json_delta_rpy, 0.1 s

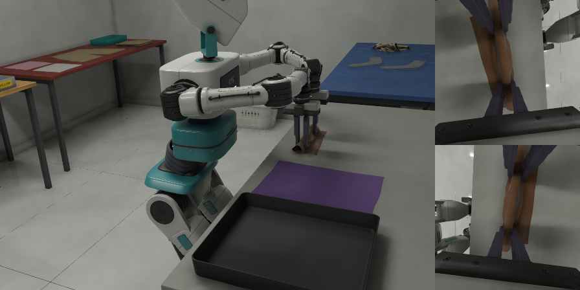R 376 130 25, 3 0 -100, 100 -8 3, 18. L 389 273 25, 4 -1 -100, -100 8 -4, 18. Base. Camera 638 -1414 661, -34 86 -38, 94 35 -4

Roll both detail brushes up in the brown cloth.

{"right": {"position": {"x": 0.4, "y": -0.4, "z": 0.9}, "rotation": {"roll": 0.1, "pitch": 1.6, "yaw": 0.0}, "grip": 0.08}, "left": {"position": {"x": 0.5, "y": 0.1, "z": 0.8}, "rotation": {"roll": 0.2, "pitch": 1.7, "yaw": 0.1}, "grip": 0.07}}
